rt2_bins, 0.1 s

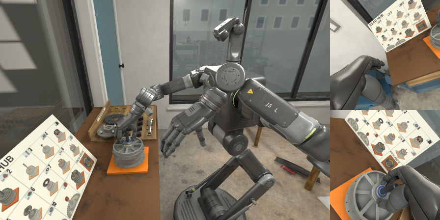R 518 33 123, 0 0 -100, 98 17 0, 31, tips 15 23 125, 24 70 125, 6 69 126, -10 42 56, -22 41 51. L 359 364 301, 0 -1 -100, -100 0 0, 96, tips 15 12 123, 21 -106 124, 4 -106 125, -13 -107 122, -28 -104 102. Base. Camera 511 765 617, -21 -88 -43, -97 23 0

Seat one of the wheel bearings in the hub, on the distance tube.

0 128 128 128 128 128 128 150 128 125 128 128 131 128 128 132 128 128 127 129 128 128 128 128 128 128 128 128 128 0 128 128 128 128 128 128 128 128 128 128 128 128 128 128 128 128 128 128
